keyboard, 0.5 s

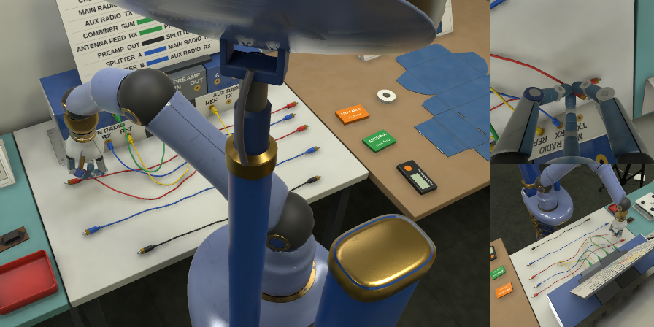R -384 961 860, -14 99 8, -89 -16 43, 4, tips 0 -10 144, 10 2 146, -11 3 145. Base. Camera 1024, 1 73 68, 100 -2 0

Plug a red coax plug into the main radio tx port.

> a10 f5 w40 e21 l1 x4
